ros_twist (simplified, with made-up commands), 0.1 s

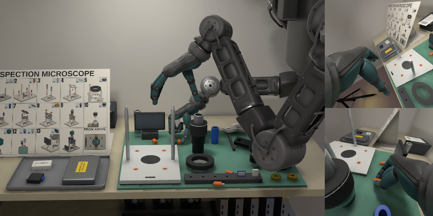R 366 -307 23, 6 42 -90, 99 -15 0, 3, tips 16 32 125, 16 55 125, 6 44 68, -10 40 59. L 386 -49 269, 0 0 -100, -100 0 0, 96, tips 15 12 123, 21 -106 124, 4 -106 125, -13 -107 122. Base. Camera 443 1196 701, -1 -94 -35, -100 2 -1

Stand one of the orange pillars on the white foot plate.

right_twist: {linear: {x: -0.006, y: -0.001, z: 0.009}, angular: {x: 0.00, y: 0.00, z: 0.00}}
right_gripper: {position: 0.000}
right_thumb: {thumb_x: 0.000, thumb_y: 0.000, thumb_z: 0.000}
right_index: {index_x: 0.000, index_y: 0.000, index_z: 0.000}
right_middle: {middle_x: 0.000, middle_y: 0.000, middle_z: 0.000}
right_ring: {ring_x: 0.000, ring_y: 0.000, ring_z: 0.000}
left_twist: {linear: {x: 0.000, y: 0.000, z: 0.000}, angular: {x: 0.00, y: 0.00, z: 0.00}}
left_gripper: {position: 0.096}
left_thumb: {thumb_x: 0.000, thumb_y: 0.000, thumb_z: 0.000}
left_index: {index_x: 0.000, index_y: 0.000, index_z: 0.000}
left_middle: {middle_x: 0.000, middle_y: 0.000, middle_z: 0.000}
left_ring: {ring_x: 0.000, ring_y: 0.000, ring_z: 0.000}
cmd_vel: {linear: {x: 0.000, y: 0.000}, angular: {z: 0.00}}
